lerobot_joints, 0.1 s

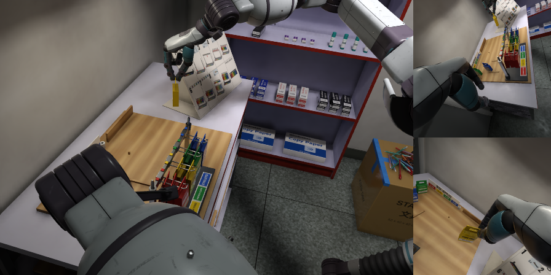R joints 148 57 -119 106 76 -50 47, 797 -272 263, 7 4 -100, 98 16 7, 0, tips 21 50 153, 25 67 154, 9 55 79. L joints 134 69 -101 103 112 -59 -26, 711 332 252, 0 0 -100, -57 82 0, 11, tips 21 -36 153, 23 -81 155, 9 -54 93. Torso joints 420. Base. Camera 482 660 756, 16 -78 -60, -96 -26 8
{"right_j1.pos": 148.4, "right_j2.pos": 57.5, "right_j3.pos": -119.4, "right_j4.pos": 106.3, "right_j5.pos": 75.7, "right_j6.pos": -49.5, "right_j7.pos": 47.3, "right_grip.pos": 0, "right_thumb_x.pos": 21.3, "right_thumb_y.pos": 49.9, "right_thumb_z.pos": 152.6, "right_index_x.pos": 24.8, "right_index_y.pos": 67.0, "right_index_z.pos": 154.4, "right_middle_x.pos": 8.8, "right_middle_y.pos": 54.6, "right_middle_z.pos": 79.4, "left_j1.pos": 134.4, "left_j2.pos": 69.5, "left_j3.pos": -100.8, "left_j4.pos": 102.5, "left_j5.pos": 111.7, "left_j6.pos": -58.7, "left_j7.pos": -26.3, "left_grip.pos": 10, "left_thumb_x.pos": 21.5, "left_thumb_y.pos": -35.8, "left_thumb_z.pos": 153.4, "left_index_x.pos": 23.3, "left_index_y.pos": -80.6, "left_index_z.pos": 155.1, "left_middle_x.pos": 9.0, "left_middle_y.pos": -54.4, "left_middle_z.pos": 92.5, "t1.pos": 420.0, "forward.pos": 0.0, "left.pos": 0.0, "turn_left.pos": 0.0}

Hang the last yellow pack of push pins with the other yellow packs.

{"right_j1.pos": 149.4, "right_j2.pos": 56.4, "right_j3.pos": -114.3, "right_j4.pos": 109.3, "right_j5.pos": 75.9, "right_j6.pos": -56.9, "right_j7.pos": 52.7, "right_grip.pos": 0, "right_thumb_x.pos": 22.3, "right_thumb_y.pos": 58.1, "right_thumb_z.pos": 149.9, "right_index_x.pos": 25.9, "right_index_y.pos": 58.7, "right_index_z.pos": 151.6, "right_middle_x.pos": 8.8, "right_middle_y.pos": 54.6, "right_middle_z.pos": 79.1, "left_j1.pos": 134.3, "left_j2.pos": 69.4, "left_j3.pos": -100.9, "left_j4.pos": 102.5, "left_j5.pos": 111.6, "left_j6.pos": -58.6, "left_j7.pos": -26.3, "left_grip.pos": 10, "left_thumb_x.pos": 21.6, "left_thumb_y.pos": -35.3, "left_thumb_z.pos": 153.0, "left_index_x.pos": 23.2, "left_index_y.pos": -80.5, "left_index_z.pos": 155.1, "left_middle_x.pos": 8.9, "left_middle_y.pos": -54.4, "left_middle_z.pos": 92.6, "t1.pos": 421.0, "forward.pos": 0.0, "left.pos": -0.1, "turn_left.pos": 0.0}
